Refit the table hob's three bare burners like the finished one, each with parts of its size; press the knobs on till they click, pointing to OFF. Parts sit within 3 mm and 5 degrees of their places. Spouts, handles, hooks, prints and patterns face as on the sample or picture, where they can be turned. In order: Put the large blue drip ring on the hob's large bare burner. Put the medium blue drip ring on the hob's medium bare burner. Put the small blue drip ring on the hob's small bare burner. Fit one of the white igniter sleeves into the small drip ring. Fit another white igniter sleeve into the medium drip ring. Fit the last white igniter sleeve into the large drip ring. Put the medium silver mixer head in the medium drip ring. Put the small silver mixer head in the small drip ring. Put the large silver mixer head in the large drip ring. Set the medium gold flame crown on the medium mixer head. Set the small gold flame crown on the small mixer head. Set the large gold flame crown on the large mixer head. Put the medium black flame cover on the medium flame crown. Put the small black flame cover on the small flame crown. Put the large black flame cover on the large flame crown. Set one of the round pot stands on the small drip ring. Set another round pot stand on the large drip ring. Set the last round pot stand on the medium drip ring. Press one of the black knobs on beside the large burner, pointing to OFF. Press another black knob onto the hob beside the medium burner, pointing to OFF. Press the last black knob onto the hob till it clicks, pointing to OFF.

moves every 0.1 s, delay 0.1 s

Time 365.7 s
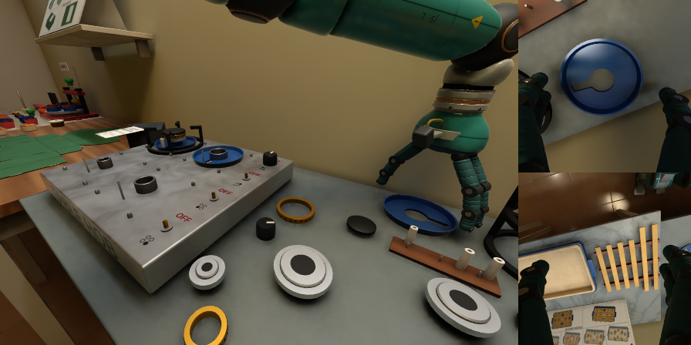C526 R599489173500600500430500571126t500425646i512574647m488574647e580465109 L570546327500600500457500590126t500574645i512428647m488428647e498474316 E545526

hold
hold
L500508499t500496500i500503500m500504500
L500515498t500497501i500502500m500502500
L500515498t500494502i500504501m500504501
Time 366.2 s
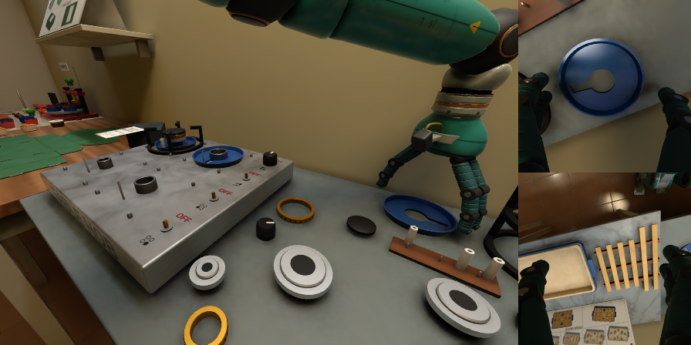C526 R599489173500600500430500571126t500425646i512574647m488574647e580465109 L570548327500600500457500590124t500571646i512430647m488430647e498474316 E545526

L500509499t500499500i500499500m500499500
L500504500t500497501i500502501m500502501
L500502500t500501499i500501499m500501499
Lt500499500i500501500m500501500
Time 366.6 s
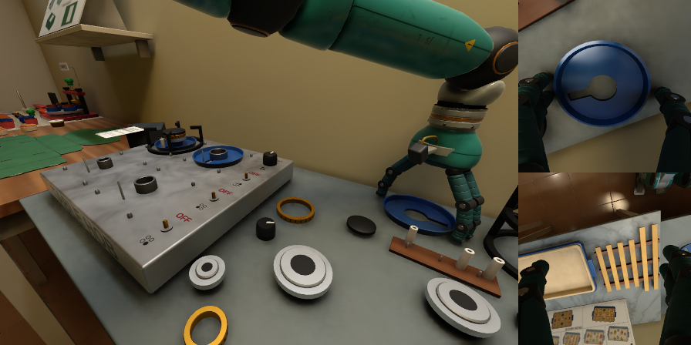C526 R599489173500600500430500571126t500425646i512574647m488574647e580465109 L570552327500600500457500590120t500568647i512431648m488431648e498477315 E545526

Lt500496501i500503501m500503501
Lt500500499i500499500m500500499
L500499500t500499499i500501499m500501499
Lt500492499i500509499m500509499
Lt500490499i500510499m500511499
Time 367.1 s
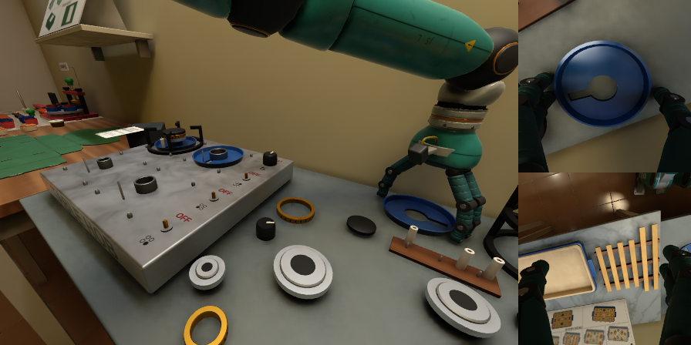C526 R599489173500600500430500571126t500425646i512574647m488574647e580465109 L570552326500600500457500590115t500566646i512434647m488434647e498477315 E545526

Lt500491500i500510500m500511500
Lt500502500i500499500m500500501
Lt500498502i500500501m500501502
Lt500493502i500503501m500504501
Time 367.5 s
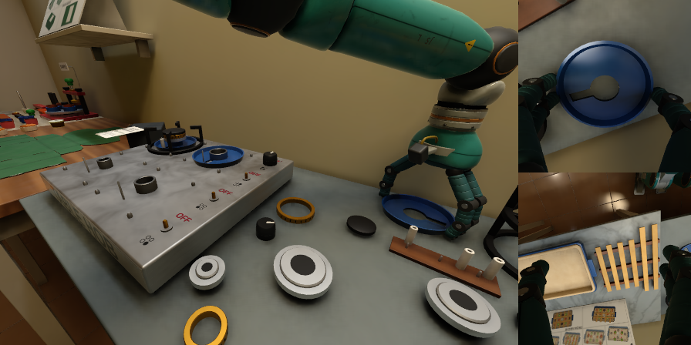C526 R599489173500600500430500571126t500425646i512574647m488574647e580465109 L570552326500600500457500590107t500564645i512439647m488439647e498477315 E545526

Lt500492502i500506501m500506501
Lt500491501i500508501m500508501
Lt500491501
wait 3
L496487500500503500500
L489474501500507500500
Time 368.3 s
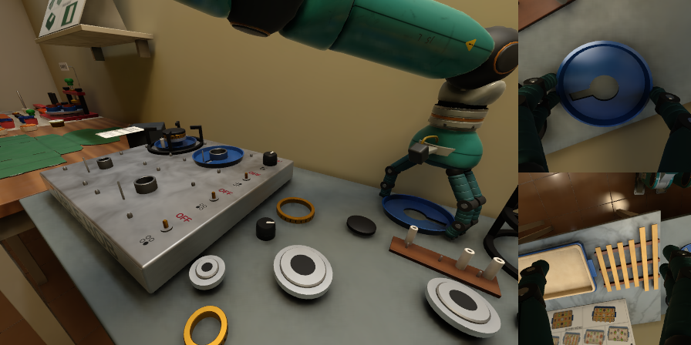C526 R599489173500600500430500571126t500425646i512574647m488574647e580465109 L570551326500600500458500591104t500562646i512440647m488440647e498477315 E545526

L476468504500511500500
L462471506499514500500
L453476507499516500500
L449480506500516500500
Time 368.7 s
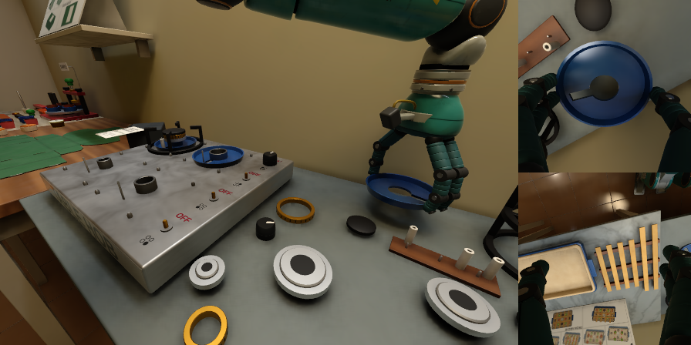C526 R599489173500600501430499571126t500425646i512574647m488574647e580465109 L558539328501600500475500597104t500562646i512440647m488440647e487469325 E545526

L447484504500516501500e449481521
L446485503499516501500
L446486502499516501500
L445487502499516501500
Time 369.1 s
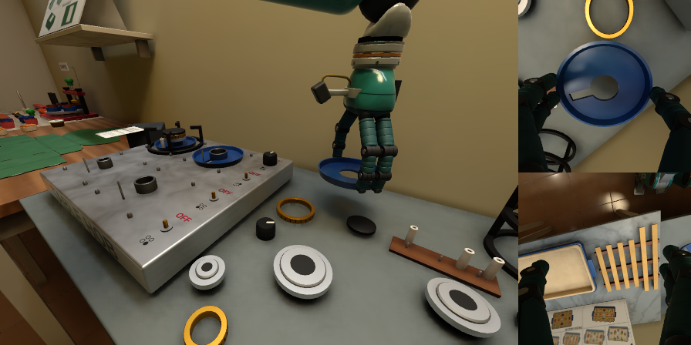C526 R599489173500600501430499571126t500425646i512574647m488574647e580465109 L535531330501600501499499600104t500562646i512440647m488440647e464461334 E545526

L446489501499516501500
L446490500499516500500
L446490499499516500500
L445491499500516501500
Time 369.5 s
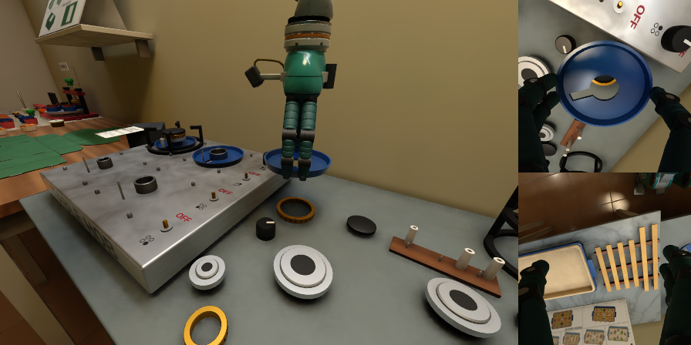C526 R599489173500600501430499571126t500425646i512574647m488574647e580465109 L511527330501600500523499597104t500562646i512440647m488440647e441456336 E545526

L445493499500516501500
L445495499499516501500
L445496498499516500500
L445497498499516500500
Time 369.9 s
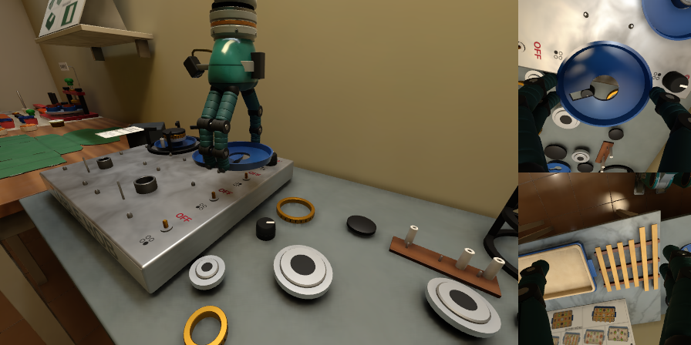C526 R599489173500600501430499571126t500425646i512574647m488574647e580465109 L487524330500600500546499589104t500562646i512440647m488440647e417450331 E545526

L445497498500516500500
L445498498500516501500
L446501498499516501500
L450504498499516500500
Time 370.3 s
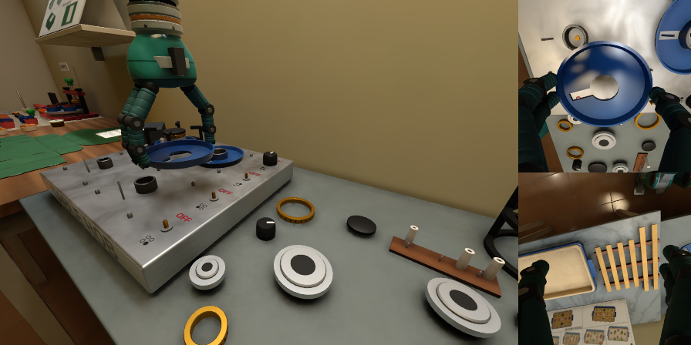C526 R599489173500600501430500571126t500425646i512574647m488574647e580465109 L463523329500600501566499575104t500562646i512440647m488440647e395443317 E545526

L463511499500516500500
L478516499500514500500
L490511500500508501500
L497504500500503501500
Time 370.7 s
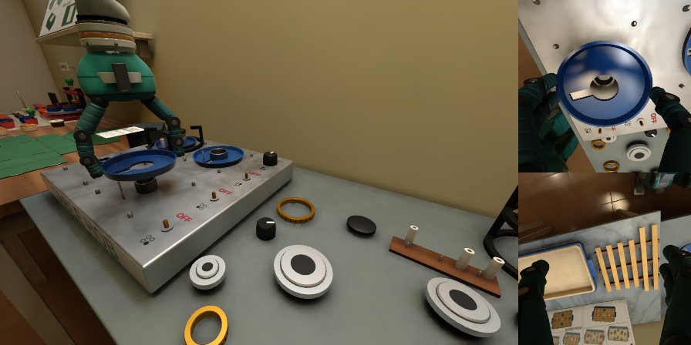C526 R599489173500600500430500571126t500425646i512574647m488574647e580465109 L449528328500600500580500560104t500562646i512440647m488440647e386438305 E545526

L500500500
hold
hold
L501500501501500499500
L500502502502500498500
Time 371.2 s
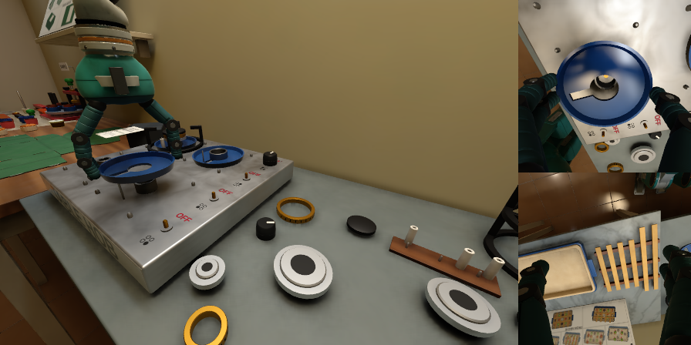C526 R599489173500600500430500571126t500425646i512574647m488574647e580465109 L449529328500600500581500559104t500562646i512440647m488440647e386438305 E545526

L500508501
L500513500
L500513500
L500509500
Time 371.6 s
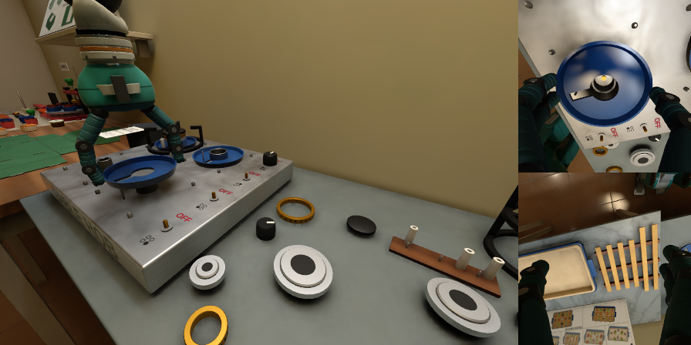C526 R599489173500600500430500571126t500425646i512574647m488574647e580465109 L449532329502600502581498559104t500562646i512440647m488440647e386438306 E545526

L500508500
L499509500
L500509500
L500508500
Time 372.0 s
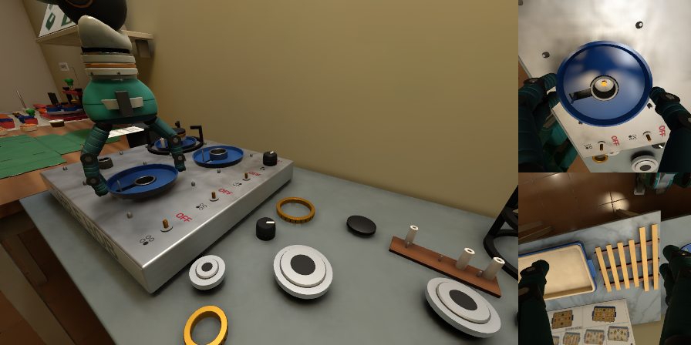C526 R599489173500600500430500571126t500425646i512574647m488574647e580465109 L449536329502600502581498559104t500562646i512440647m488440647e387439308 E545526

L500506500
L500504500
hold
hold
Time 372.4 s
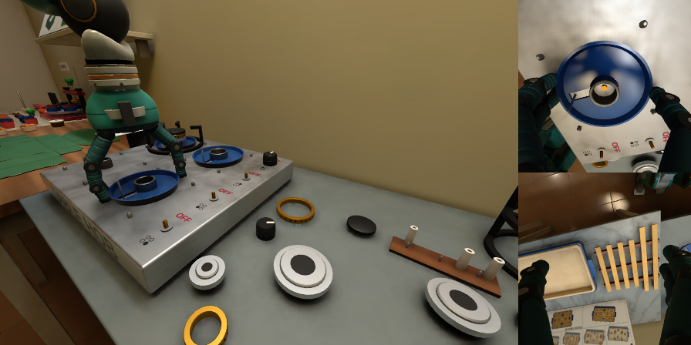C526 R599489173500600500430500571126t500425646i512574647m488574647e580465109 L449539329502600502581498559104t500562646i512440647m488440647e388440309 E545526

Lt500493501i500505501m500506501
Lt500498500i500502500m500502500
L500499500t500501500i500499500m500499500
L500498500t500502500i500498500m500498500
L500495500t500503500i500496500m500496500
L501491499t500504500i500495500m500496500
L505482498500501500500m500496500
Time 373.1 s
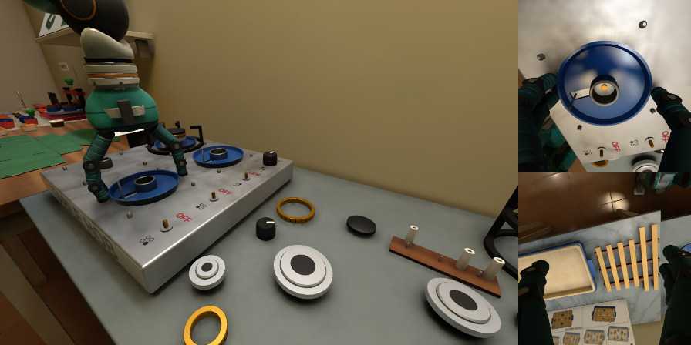C526 R599489173500600500430500571126t500425646i512574647m488574647e580465109 L449538329502600502581498559110t500564646i512438647m488438647e388440308 E545526

L511475496t500502500i500497500e497500497
L524474491500502500500
L536478486500503500500m500499500
L543488482500503501500
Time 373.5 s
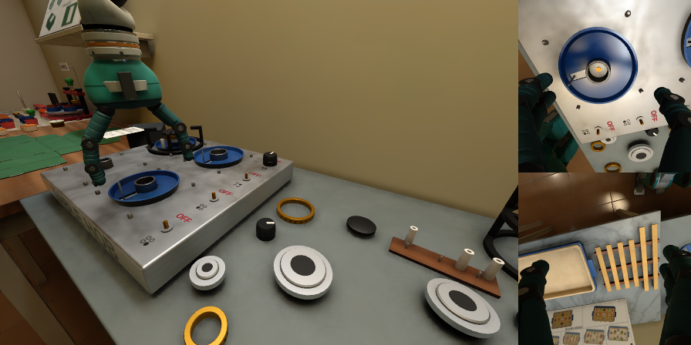C526 R599489173500600501430500571126t500425646i512574647m488574647e580465109 L455529327502600502582497557117t500568646i512433647m488434647e387440308 E545526

L547495480500503500500
L548500478500503500500
L547502476499502500500
L546503474499502500500e553514530
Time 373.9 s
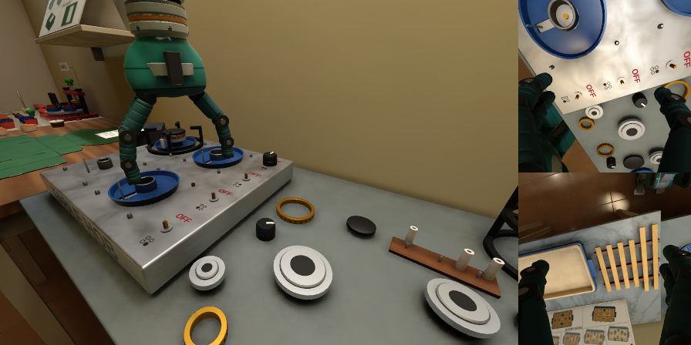C526 R599489173500600500430500571126t500425646i512574647m488574647e580465109 L474525318501600502584498553118t500568646i512433647m488433647e402446322 E545526

L546503473500503500500e558511525
L545504473500503500500
L544504472500503500500
L542506470500503500500
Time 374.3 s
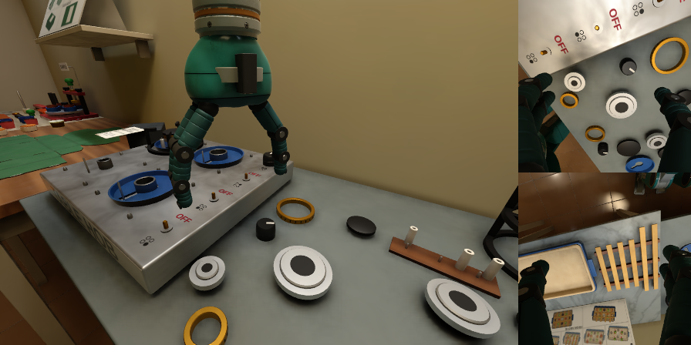C526 R599489173500600501430500571126t500425646i512574647m488574647e580465109 L494527306501600501586498550118t500568646i512433647m488433647e426452334 E545526

L543506469500503499500
L542506469500503499500e560510499
L542507469500503500500e559508494
L541507469500503500500
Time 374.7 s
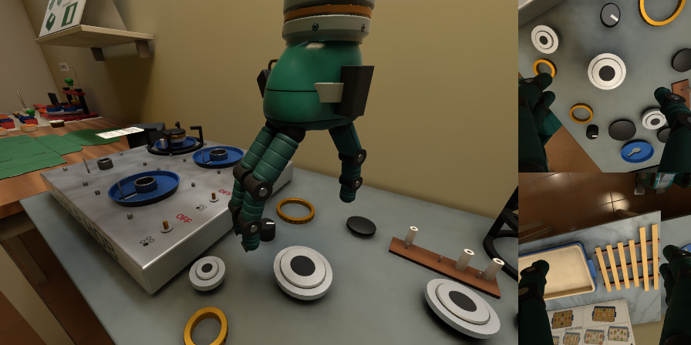C526 R599489173500600500430500571126t500425646i512574647m488574647e580465109 L513529293501600501589499547118t500568646i512433647m488433647e453458336 E545526

L541507468
L540509467499502500500
L541509468499503500500
L541509468500503499500
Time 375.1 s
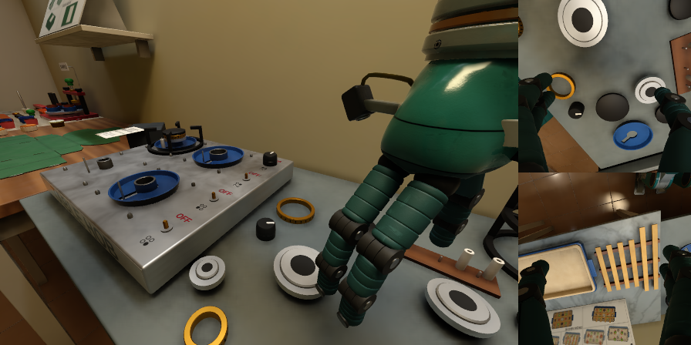C526 R599489173500600500430500571126t500425646i512574647m488574647e580465109 L531533279500600501590500543118t500568646i512433647m488433647e477463330 E545526

L540510468500503499500
L540510468500503499500
L540511468500503500500e538506466
L539513469500503500500
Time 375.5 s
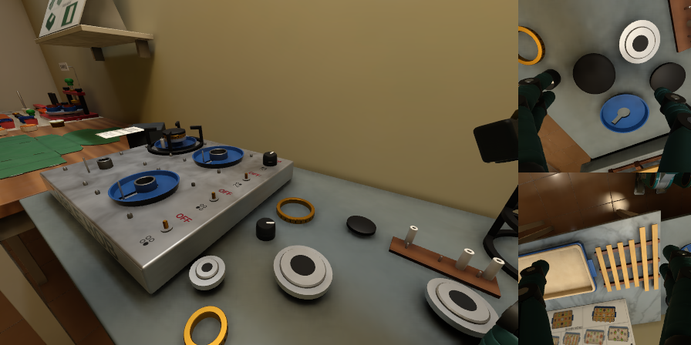C526 R599489173500600500430500571126t500425646i512574647m488574647e580465109 L548537265500600501592500539118t500568646i512433647m488433647e496467317 E545526

L536515472500503499500
L526519480
L516520489499502499500
L507513495
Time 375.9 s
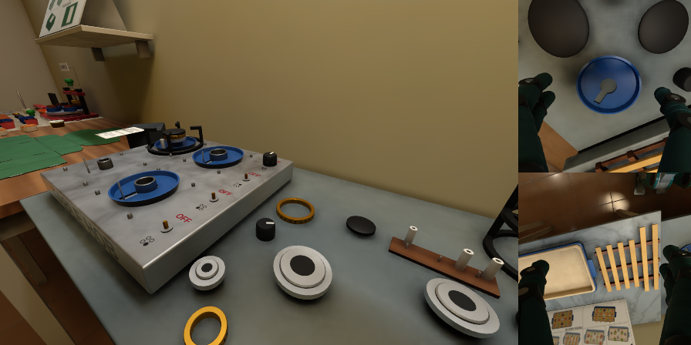C526 R599489173500600500430500571126t500425646i512574647m488574647e580465109 L563544253500600501593500536118t500568646i512433647m488433647e509472303 E545526

hold
hold
hold
L501507499t500496500i500504500m500504500
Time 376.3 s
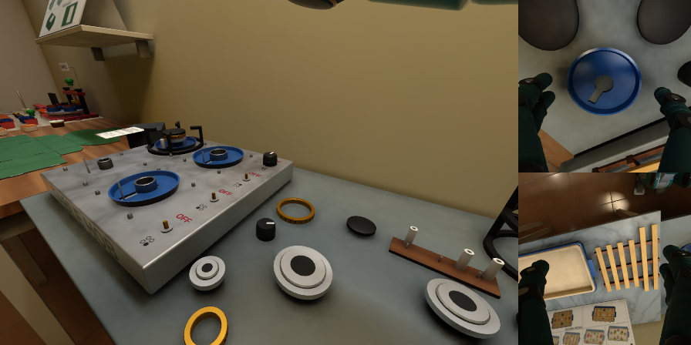C526 R599489173500600500430500571126t500425646i512574647m488574647e580465109 L565547252500600500594500535118t500568646i512433647m488433647e510474301 E545526

L502513498t500497500i500502500m500502500
L502513498t500494501i500504501m500504501
L501509499t500501500i500499500m500499500
Lt500498500i500503500m500503500
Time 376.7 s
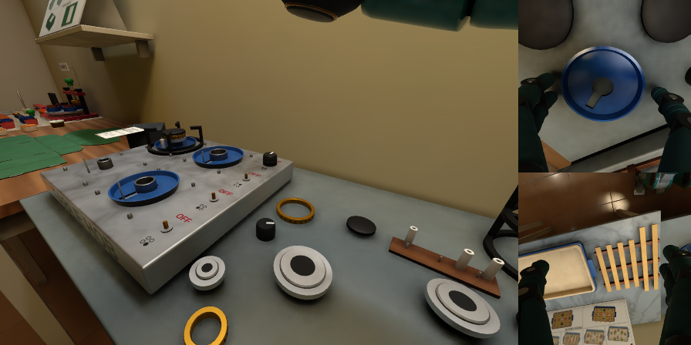C526 R599489173500600500430500571126t500425646i512574647m488574647e580465109 L566551251500600500594500535110t500563646i512436647m488436647e511476300 E545526

Lt500500499i500501499m500501499
L500500501t500498500i500501500m500501500
Lt500501500i500499500m500499500
Lt500501500
hold
Lt500492500i500508500m500508500
L500500499t500488500i500511500m500511500
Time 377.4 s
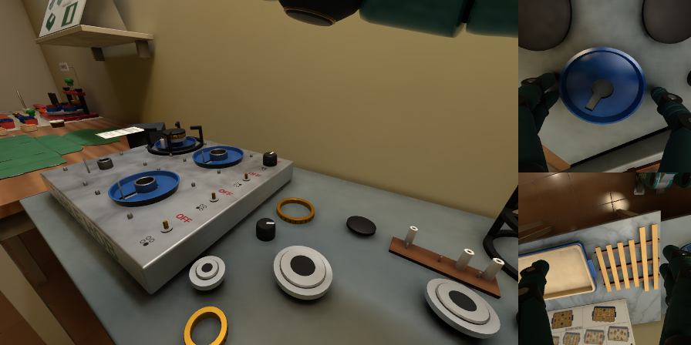C526 R599489173500600500430500571126t500425646i512574647m488574647e580465109 L566552252500600500594500535109t500563646i512437647m488437647e511477300 E545526

Li500511500m500511500
Lt500496500i500504500m500509500
Lt500502500i500500501m500501500
Lt500498501i500502500m500502500
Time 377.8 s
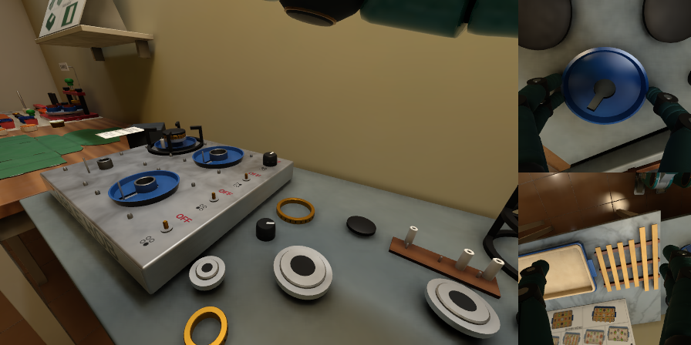C526 R599489173500600500430500571126t500425646i512574647m488574647e580465109 L566552251500600500594500535095t500557646i512445647m488445647e511477300 E545526

Lt500493502i500504501m500503501
Lt500493501i500505500
Lt500490500i500508500m500507500
Lm500508500
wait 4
L497488503500501500500
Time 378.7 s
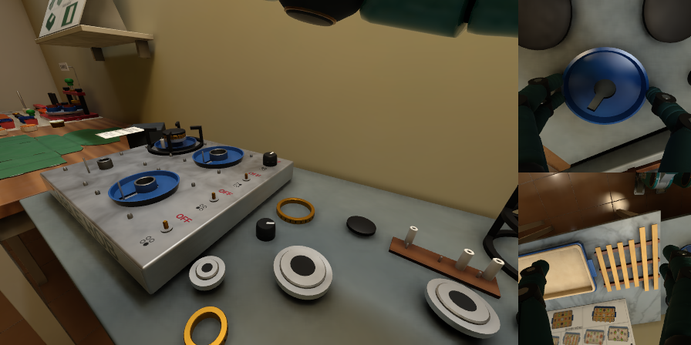C526 R599489173500600500430500571126t500425646i512574647m488574647e580465109 L566552251501600500594500535093t500557646i512447647m488446647e511477300 E545526

L492476508500502501500
L484472518500504500500
L474476527500505500500
L468480534500505500500
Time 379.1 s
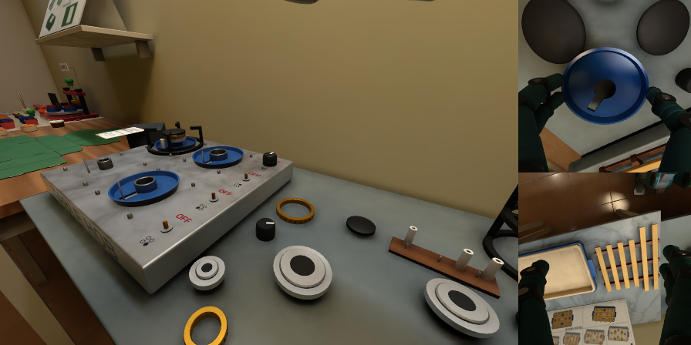C526 R599489173500600501430500571126t500425646i512574647m488574647e580465109 L560543257501600500595499531093t500557646i512447647m488446647e508472305 E545526

L466483537500504501500
L465487538500504501500
L464488538500505501500
L464489538500505501500
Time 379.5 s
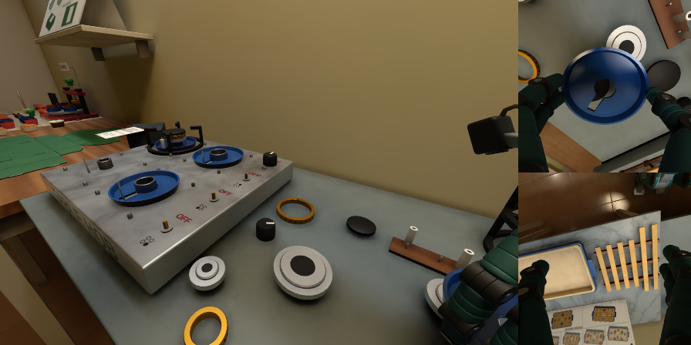C526 R599489173500600501430499571126t500425646i512574647m488574647e580465109 L546536273501600500597499524093t500557646i512447647m488446647e493466320 E545526

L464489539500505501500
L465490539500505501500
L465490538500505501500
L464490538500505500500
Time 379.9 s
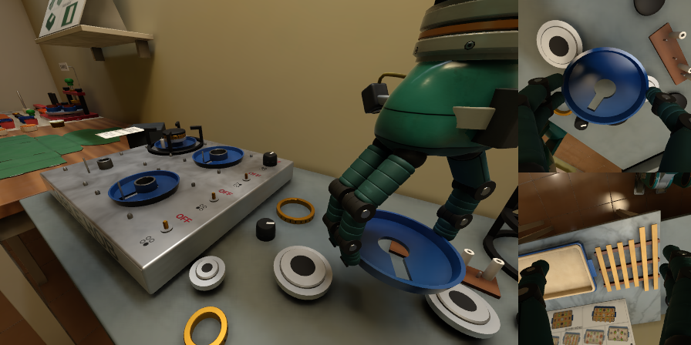C526 R599489173500600501430499571126t500425646i512574647m488574647e580465109 L530531290500600500599500516093t500557646i512447647m488446647e472462331 E545526

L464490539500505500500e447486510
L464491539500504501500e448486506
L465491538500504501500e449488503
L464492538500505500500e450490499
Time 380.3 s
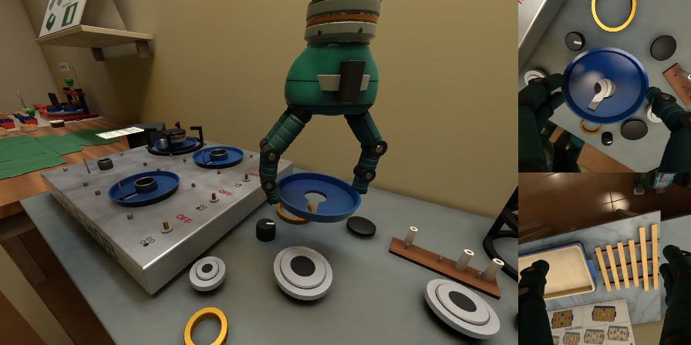C526 R599489173500600501430500571126t500425646i512574647m488574647e580465108 L514527307500600500600500510093t500557646i512447647m488446647e450457336 E545526

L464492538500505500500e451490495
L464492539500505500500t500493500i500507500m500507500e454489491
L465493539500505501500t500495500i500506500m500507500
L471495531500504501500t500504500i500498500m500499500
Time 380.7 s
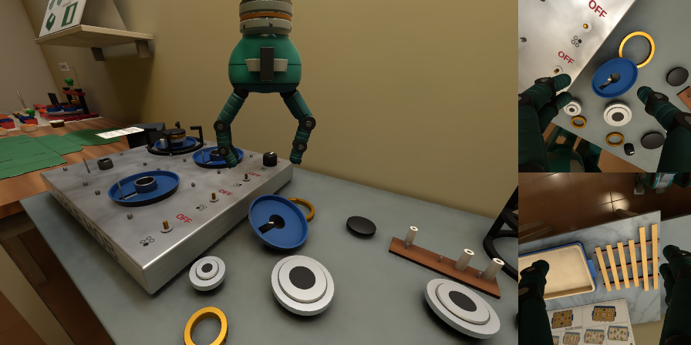C526 R599489173500600501430500571126t500425646i512574647m488574647e580465109 L499524323501600500600499502074t500546646i512455647m488454647e428452334 E545526

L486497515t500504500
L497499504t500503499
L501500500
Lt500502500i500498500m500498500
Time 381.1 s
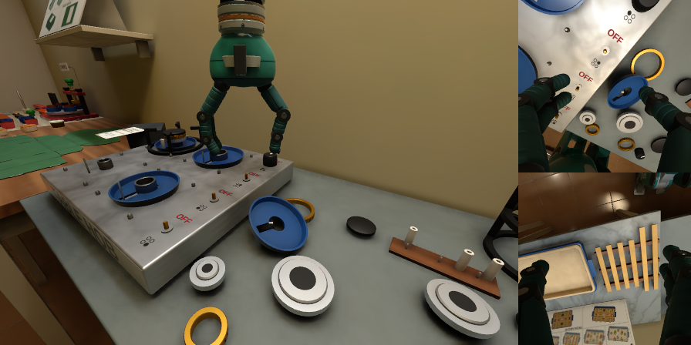C526 R599489173500600500430500571126t500425646i512574647m488574647e580465109 L493523329500600500600500499079t500549646i512453647m488453647e419451332 E545526

L502502497501497501500t500510500i500490500m500489500
L504504492502494502500t500517500i500482499m500482499
L506506488503490504500t500515500
L508507485504486505500t500510499m500491499
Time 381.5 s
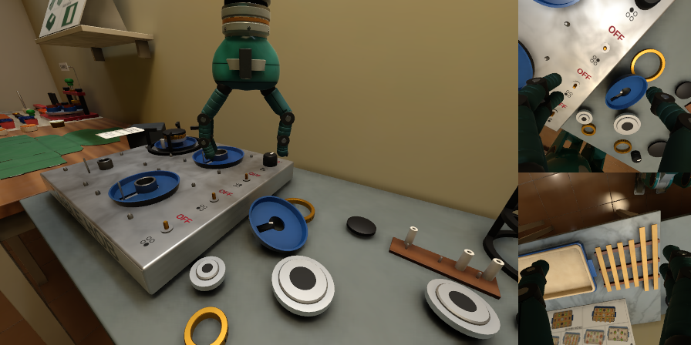C526 R599489173500600500430500571126t500425646i512574647m488574647e580465109 L494524327498600502600502506104t500561646i512440647m488440647e421451332 E545526

L510509484506484505500
L512510483506484505500t500502500
L514511484506484505500t500501500i500499500
L515512485507483505500t500499500
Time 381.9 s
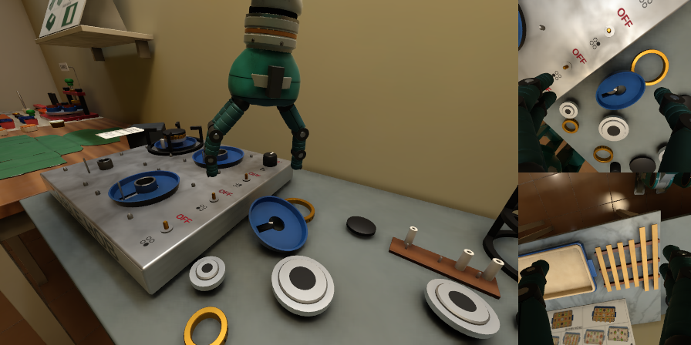C526 R599489173500600500430500571126t500425646i512574647m488574647e580465109 L498528320489599508595508529116t500568645i512435646m488434646e433454335 E545526

L516513487507483505500t500499500
L517514489507484504500
L516515491508484504500
L513515494509484504500
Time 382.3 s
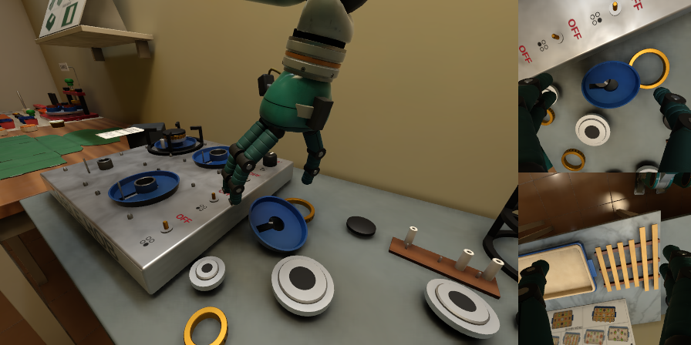C526 R599489173500600500430500571126t500425646i512574647m488574647e580465109 L505534315479597514584510553116t500567645i512434646m488434646e449459336 E545526

L510515496509485503500e529508496
L506515497509485503500
L504514498508486503500
L503512499508487502500
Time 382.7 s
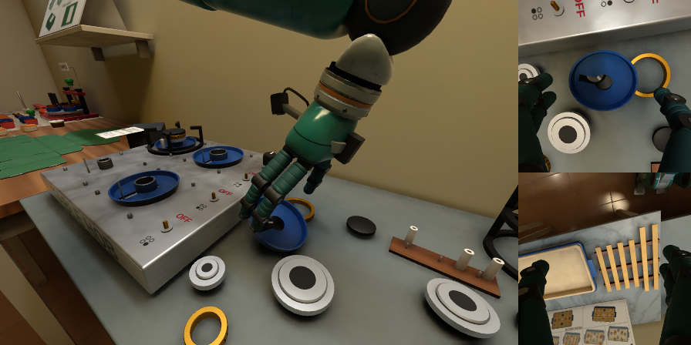C526 R599489173500600500430500571126t500425646i512574647m488574647e580465109 L509540314470593521569506572116t500567645i512434646m488434646e462463335 E545526

L501509500506491501500
hold
hold
L499503500
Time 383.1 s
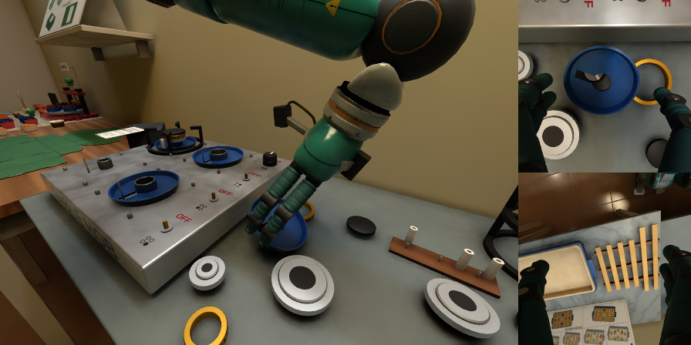C526 R599489173500600500430500571126t500425646i512574647m488574647e580465109 L509543314466591524561502579116t500567645i512434646m488434646e467466333 E545526

L498507500
L497510500
L496510501
L496508502
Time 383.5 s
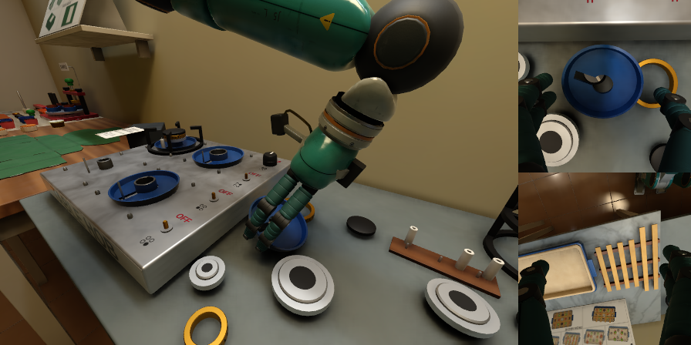C526 R599489173500600500430500571126t500425646i512574647m488574647e580465109 L508546314466591524561502579116t500567645i512434646m488434646e466468334 E545526

L497506502
L499503501
hold
hold
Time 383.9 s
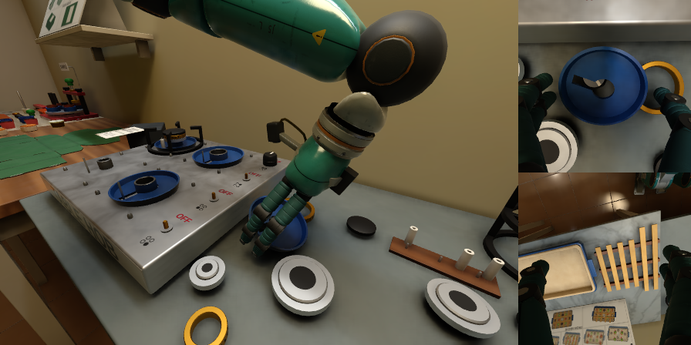C526 R599489173500600500430500571126t500425646i512574647m488574647e580465109 L507548314466591524562502579116t500567645i512434646m488434646e466469334 E545526

Lt500491500i500510500m500509500
Lt500488500i500513500m500513500
L500500501t500489500i500513500m500513500
Lt500493500i500506500m500506500
Lt500505500i500502500m500501500
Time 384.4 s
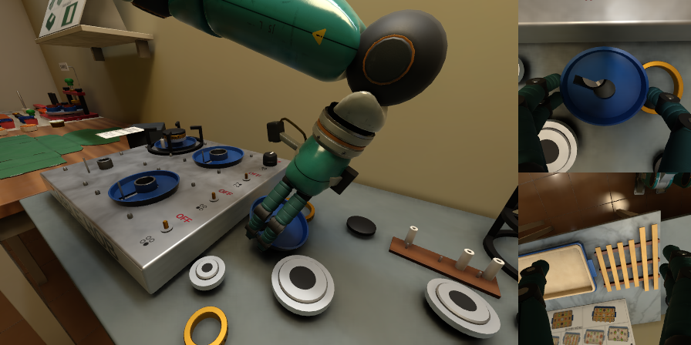C526 R599489173500600500430500571126t500425646i512574647m488574647e580465109 L507548315466591524562502579095t500557645i512445646m488445646e466469334 E545526

Lt500502501i500504501m500504501
Lt500497502i500506501m500506501
Lt500494502i500507501m500507501
Lt500494501
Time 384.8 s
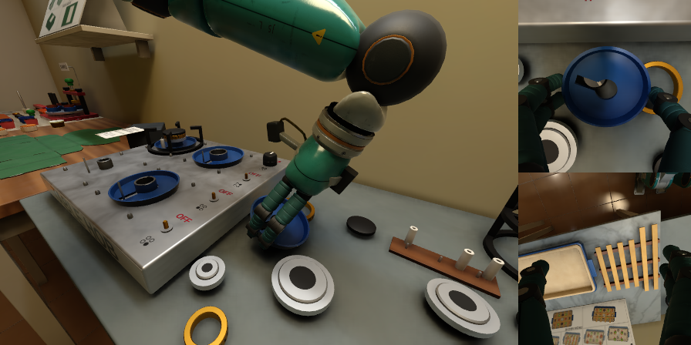C526 R599489173500600500430500571126t500425646i512574647m488574647e580465109 L507548315466591524562502579094t500559646i512448647m488448647e465469334 E545526

Lt500490500i500510500m500509500
Li500509500
Lt500490500i500509500m500509500
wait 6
L500496499
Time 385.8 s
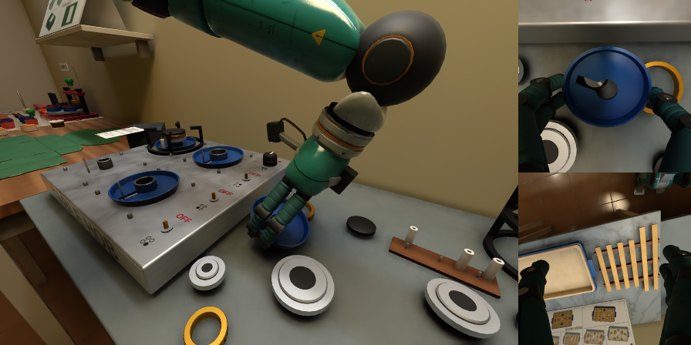C526 R599489173500600500430500571126t500425646i512574647m488574647e580465109 L507548315466591524562502579093t500559646i512449647m488450647e465469334 E545526

L501492499
L501486500
L500483500499500499500
L499485500496500495500
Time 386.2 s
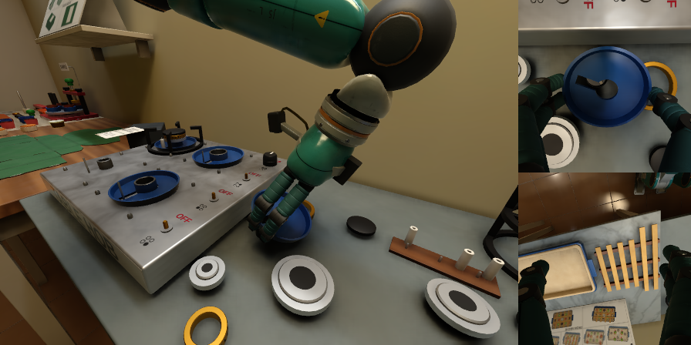C526 R599489173500600500430500571126t500425646i512574647m488574647e580465109 L508544314467591524562502579093t500559646i512449647m488450647e465467334 E545526

L499490501493500490500
L498494501491500487500
L498496501490500486500
L498497501490500486500
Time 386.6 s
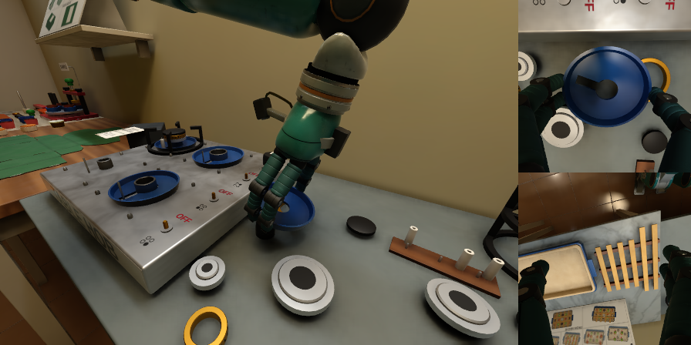C526 R599489173500600500430500571126t500425646i512574647m488574647e580465109 L507540314481597513562501578093t500559646i512449647m488450647e455464336 E545526

L499497501490500487500
L499497501492500490500
L499498500495500493500
L500499500
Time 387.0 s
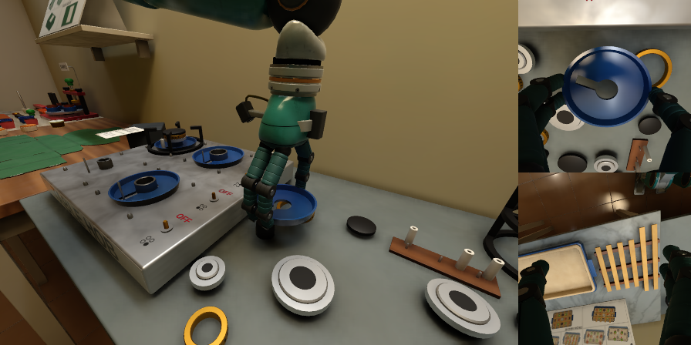C526 R599489173500600501430500571126t500425646i512574647m488574647e580465109 L507539314498600501562500578093t500559646i512449647m488450647e441463337 E545526

hold
hold
L500499500
L499498501
L493489507500499500500
